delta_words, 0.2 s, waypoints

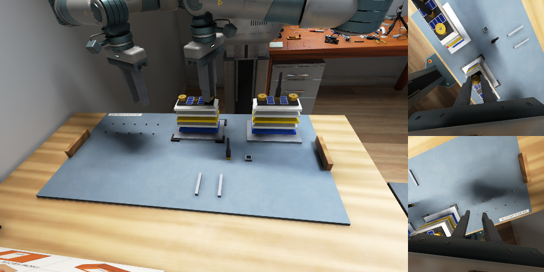R -238 333 599, 1 100 0, -79 0 61, 37. L -13 328 587, 0 100 0, -55 0 -84, 24. Base. Camera 1344, -6 64 76, 100 9 0

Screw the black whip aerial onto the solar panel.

R up 1 cw 1 L right 0 tipaway 0 close 10 B500500500
